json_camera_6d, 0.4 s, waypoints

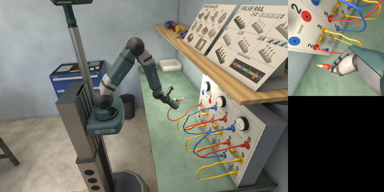R 262 47 1203, 51 -15 85, 46 88 -12, 0, tips 16 35 125, 16 53 126, 6 45 63. Base. Camera 909, -6 -85 -52
{"arm": {"position": [0.262, 0.047, 1.203], "rotation": [0.728, -0.450, -0.517, 0.460, 0.880, -0.120], "gripper": 0.000, "thumb": [0.016, 0.035, 0.125], "index": [0.016, 0.053, 0.126], "middle": [0.006, 0.045, 0.063]}, "base": [0.000, 0.000, 0.000]}

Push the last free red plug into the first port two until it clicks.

{"arm": {"position": [0.319, 0.037, 1.116], "rotation": [0.706, -0.125, -0.697, 0.131, 0.990, -0.045], "gripper": 0.000, "thumb": [0.021, 0.076, 0.103], "index": [0.025, 0.014, 0.102], "middle": [0.006, 0.045, 0.063]}, "base": [0.001, 0.000, -0.001]}
